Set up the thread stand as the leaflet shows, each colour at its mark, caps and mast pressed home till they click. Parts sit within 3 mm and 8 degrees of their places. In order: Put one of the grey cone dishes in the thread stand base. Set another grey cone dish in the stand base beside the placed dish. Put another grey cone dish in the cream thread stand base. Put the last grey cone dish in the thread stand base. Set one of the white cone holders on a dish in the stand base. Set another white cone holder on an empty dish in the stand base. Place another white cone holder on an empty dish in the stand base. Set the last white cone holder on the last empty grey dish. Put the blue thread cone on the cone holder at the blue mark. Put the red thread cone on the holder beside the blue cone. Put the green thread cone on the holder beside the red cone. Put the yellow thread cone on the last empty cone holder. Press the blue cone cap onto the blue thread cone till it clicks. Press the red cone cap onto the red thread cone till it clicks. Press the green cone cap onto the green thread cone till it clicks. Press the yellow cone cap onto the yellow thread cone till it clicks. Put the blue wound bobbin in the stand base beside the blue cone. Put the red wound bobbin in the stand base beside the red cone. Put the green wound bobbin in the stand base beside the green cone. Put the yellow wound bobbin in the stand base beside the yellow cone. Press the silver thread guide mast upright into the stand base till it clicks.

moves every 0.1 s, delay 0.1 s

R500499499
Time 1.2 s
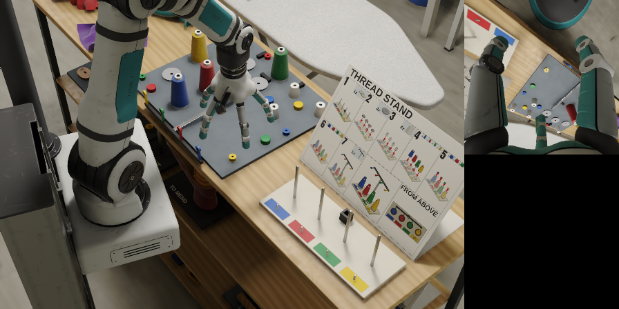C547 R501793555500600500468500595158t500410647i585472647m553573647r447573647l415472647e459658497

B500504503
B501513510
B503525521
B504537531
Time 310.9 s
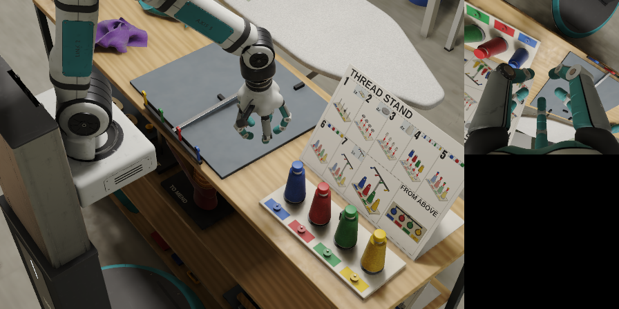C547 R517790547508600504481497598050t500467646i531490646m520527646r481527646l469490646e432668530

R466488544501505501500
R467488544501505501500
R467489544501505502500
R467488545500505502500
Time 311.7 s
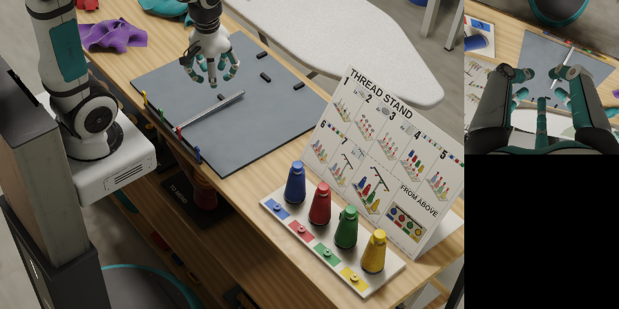C547 R487780585506600503496497600050t500467646i531490646m520527646r481527646l469490646e416668525

R468491544501503502500
R470496540
R475503534501501501500
R484508522
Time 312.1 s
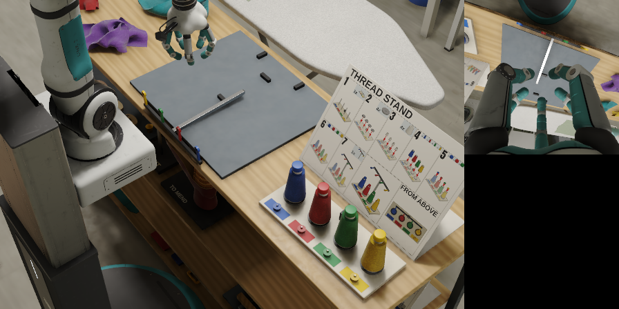C547 R472779604505600503499497600050t500467646i531490646m520527646r481527646l469490646e420667527

R493509511
R499506503
hold
hold
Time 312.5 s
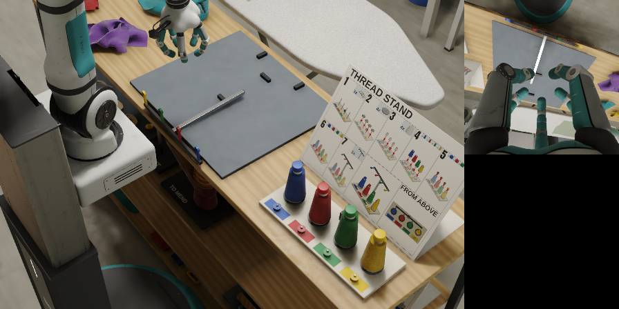C547 R470781607505600503500497600050t500467646i531490646m520527646r481527646l469490646e421667530

hold
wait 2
R502500498
hold
hold
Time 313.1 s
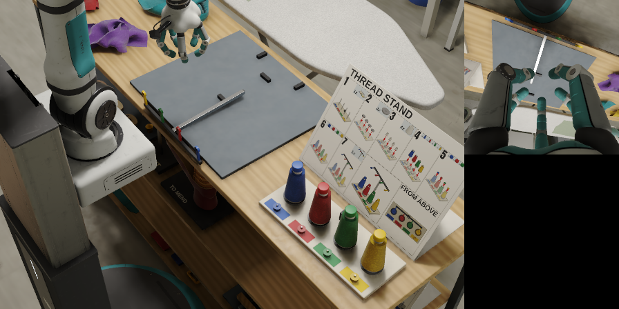C547 R471782607505600504499497600050t500467646i531490646m520527646r481527646l469490646e421667530

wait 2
R500502499e500503500
R500508499e500509500
R501515498e500516499
R501521498e500520500
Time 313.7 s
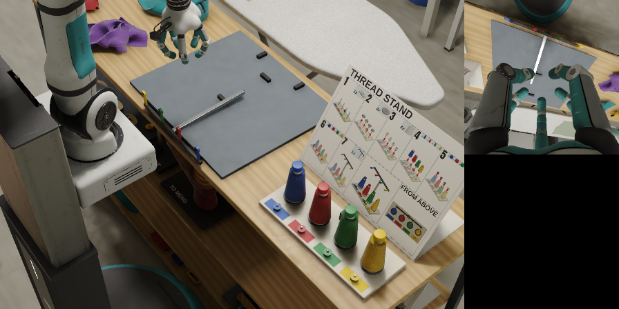C547 R471783607505600504500496600050t500467646i531490646m520527646r481527646l469490646e421669530

R500525499e501521502
R500524499e501521502
R500522498e500521500
R500522498e500521500
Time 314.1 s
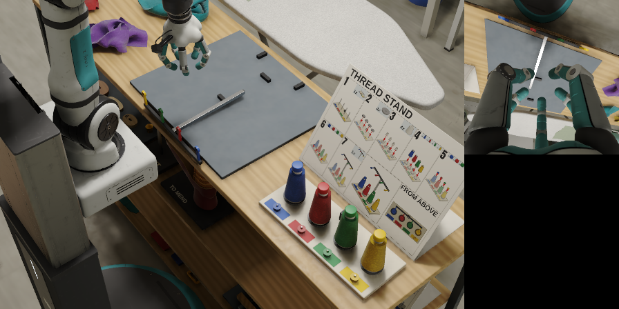C547 R471793607505600504499496600050t500467646i531490646m520527646r481527646l469490646e422678531

R500520499e500521499
R500519499e500521499
R501519499e500521499
R501521498e500521500
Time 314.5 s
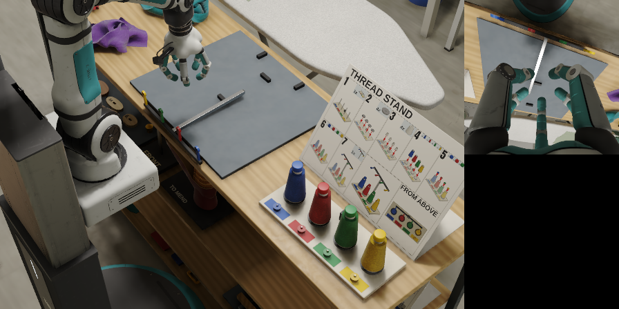C547 R471803607505600504500496600050t500467646i531490646m520527646r481527646l469490646e422687531

R500521499e500521500
R500521499e500521500
R500520499e500521499
R500519498e499521499
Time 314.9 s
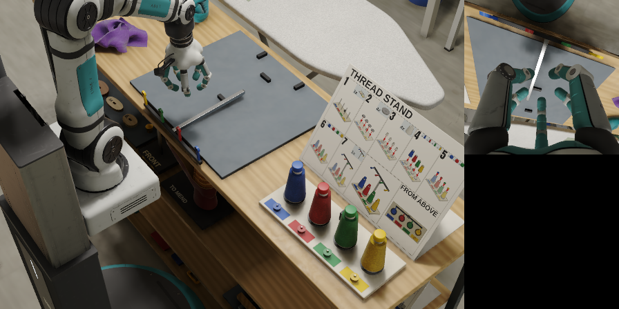C547 R471813607505600504499497600050t500467646i531490646m520527646r481527646l469490646e422698531

R500519498e499521499
R501517499e499521498
R501511499e498518497
R500504499
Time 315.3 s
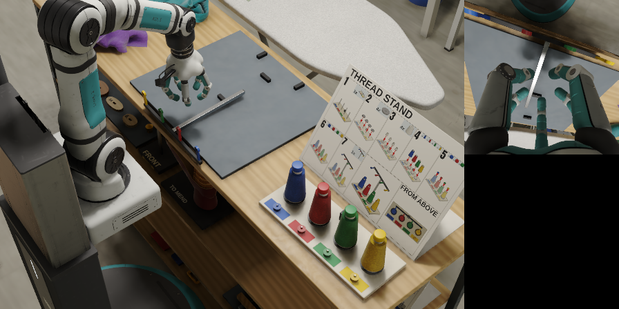C547 R471820607505600504499497600050t500467646i531490646m520527646r481527646l469490646e422705531

hold
hold
hold
hold
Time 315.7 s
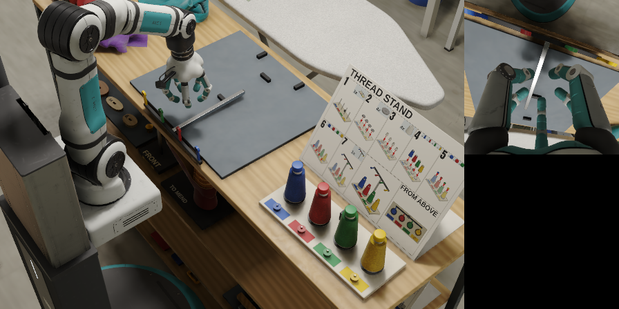C547 R471821607505600503500497600050t500467646i531490646m520527646r481527646l469490646e421707530

R499508498501500500500
R497517497502500500500
R498527497
R500534498
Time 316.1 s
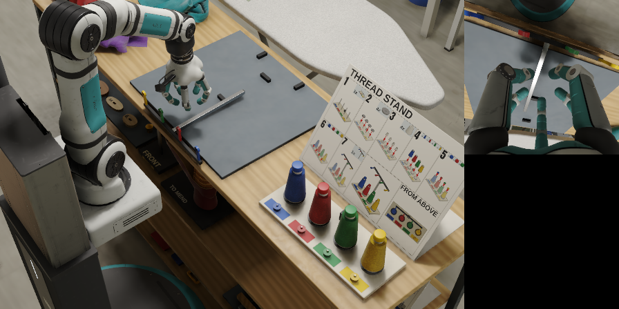C547 R470825607505600505500495600050t500467646i531490646m520527646r481527646l469490646e422707531

R500538499
R500536499
R500525499
R500512499
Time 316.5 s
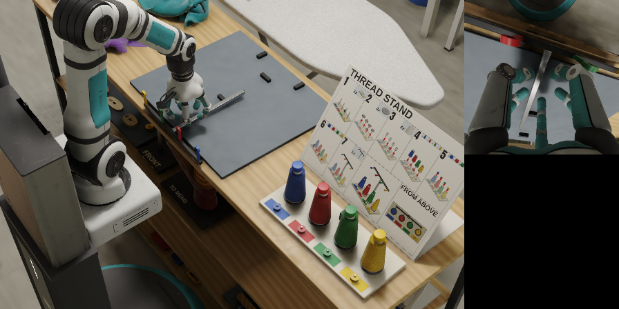C547 R470840607505600505500495600050t500467646i531490646m520527646r481527646l469490646e428708540

R500503499
hold
Rt500501500i499500500m499499500r501499500l501501500
Rt500505500i496501500m497497500r503496500l504502500
hold
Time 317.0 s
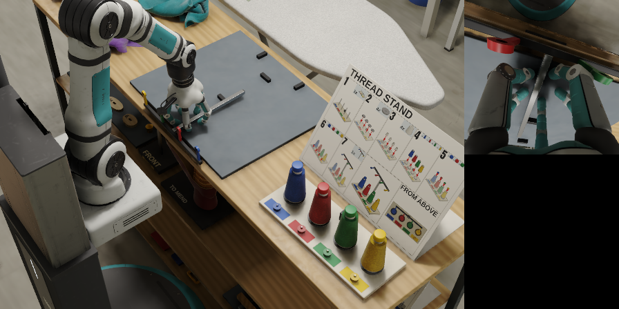C547 R470844607505600505500495600050t500467646i531490646m520527646r481527646l469490646e429709542

Rt500505500i496501500m497497500r503496500l505501500
Rt500505500i496501500m498496500r503496500l505501500
Rt500505500i496501500m498496500r503496500l505501500
Rt500505500i496502500m498496500r503496500l505502500
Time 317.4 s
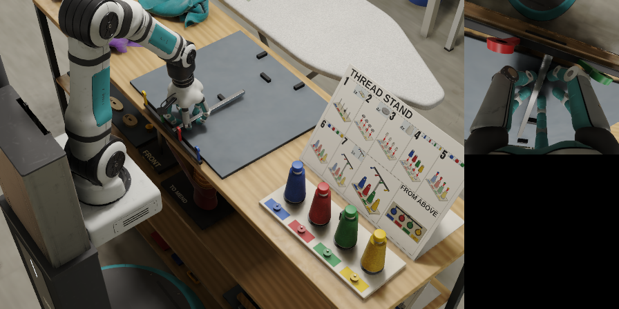C547 R470844607505600505500495600039t500473647i527491646m516523646r484522646l474491647e429709542

Rt500499500i496502500m497497500r503496500l505502500
Ri496502500m497497500r503496500l505502500
Ri495501500m497496500r503496500l503501500
Ri495501500m497496500r503495500l500500499
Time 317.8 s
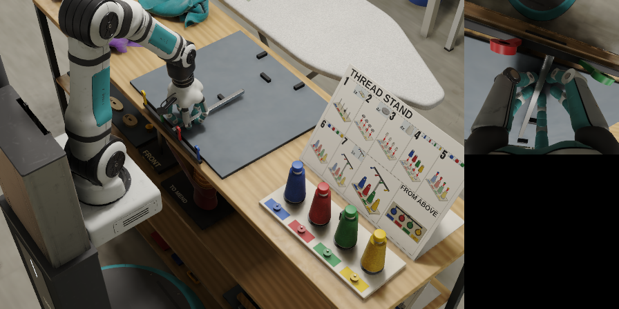C547 R470844607505600505500495600032t500474647i523493647m514519646r487519647l479493647e429709542

Ri495501500m497496500r503495499
Ri494501500m497496500r503494499
Ri494501500m497496500r503494499l500501500
Ri494501500m497496500l500501500
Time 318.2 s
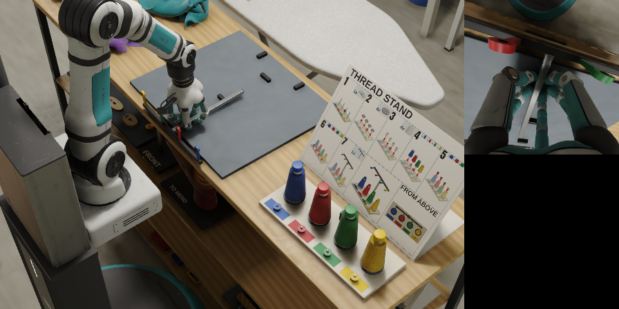C547 R470844607505600505500495600025t500473647i518495647m510515647r491515647l478492647e429709542

Ri493502499m497496500r503495500
Ri493502499m497496500r503494500
Ri493502499m497495500
Ri493502499m496495500r504493501
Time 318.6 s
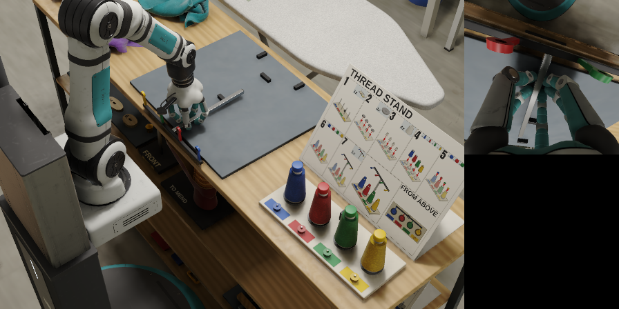C547 R470843607505600505500495600019t500473647i513496648m508511647r493511648l477491647e429709542

Ri491502501m495494501r505492501
Rt500502499i491502500m495493500r505492499l502502499
Rt500506497i491503493m494492493r506491491l508504496
Rt500510496i487504488m492488488r510486487l514506493
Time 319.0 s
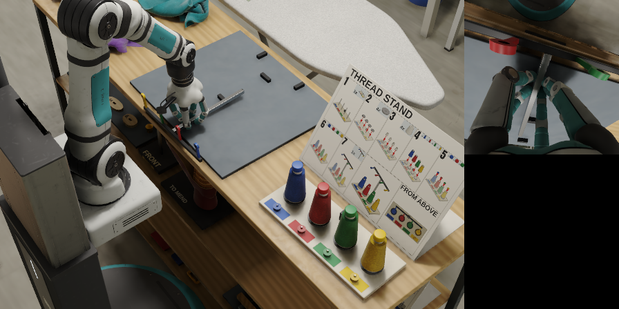C547 R469843607505600505500495600017t500473647i510497651m506509651r494509652l476491647e429709542

Rt500511495i484505486m490486486r511485485l516508492
Rt500510496m491487489r511486488l514508493
hold
Ri485505490
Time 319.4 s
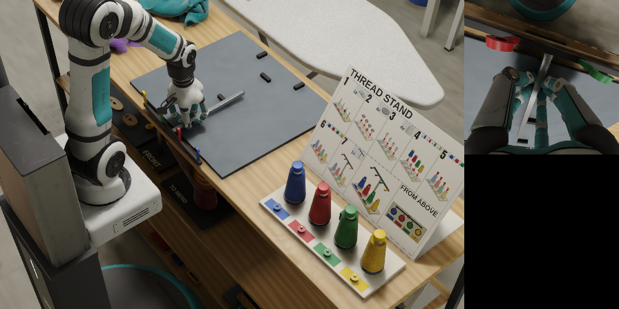C547 R470844607505600505500495600013t500475646i509497647m505507647r495507648l479491646e429709542

hold
hold
R500490499502500498500t500513494i479507485m487482485r514480484l519510489
R502480498505501497500t500516493i476508482m485480483r516478481l522511487
R507466496509504496500t500516492i475508481m485479482r516478480l522512486
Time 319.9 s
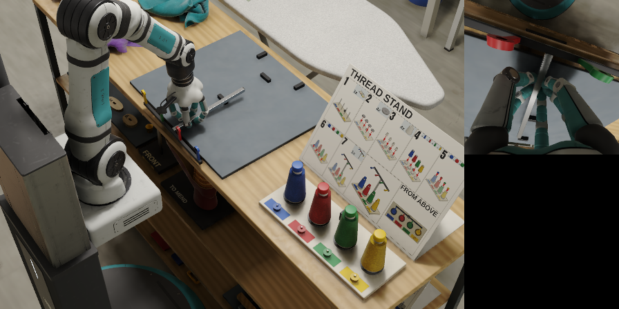C547 R470840607507599508500492600012t500476646i509497647m505507647r495507648l480491646e426708538

R515457494511509496500
R523458492511513497500
R528466491510516500500
R530473492508518502500
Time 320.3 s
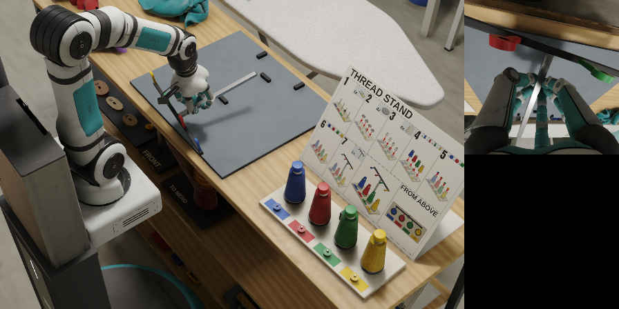C547 R477825605513597521513478597011t500477646i509498647m505507647r495507648l480491646e419707526

R530478492507518504500
R528482491507518505500
R527483490507518505500
R526485489507517506500
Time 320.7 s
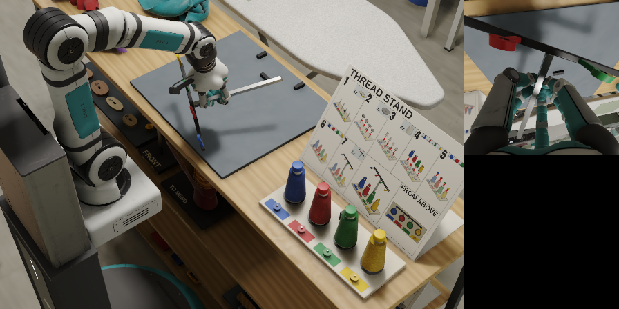C547 R491815601513595528543469585011t500477646i509498647m505507647r495507648l480491646e415708524

R526486489507517507500
R525488489507517507500
R524489489507517507500
R523490488508517507500l520513487
